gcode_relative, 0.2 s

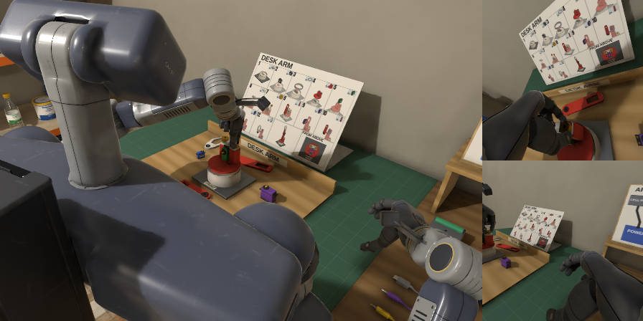R 383 -330 150, 29 53 -80, 95 -3 33, 68, tips 15 5 124, 24 89 125, 6 88 125, -10 40 66, -22 39 59. L 575 75 143, 1 1 -100, -98 -21 -1, 5, tips 15 -33 124, 16 -64 125, 7 -43 71, -10 -40 63, -21 -40 57. Base. Camera -221 -310 657, 76 35 -55, 43 -90 3

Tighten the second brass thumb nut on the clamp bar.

T1 G91 G1 X-0.1 Y-0.1 Z0.0 A0.0 B0.0 C0.0 S68.2
T2 G91 G1 X0.2 Y-0.3 Z0.1 A-0.3 B0.4 C-19.5 S0.0
T2 M100 (thumb) -0.1 -0.6 -0.2
T2 M100 (index) 0.1 1.6 -0.5
T2 M100 (middle) 0.0 -0.1 -1.4
T2 M100 (ring) -0.1 -0.2 -1.4
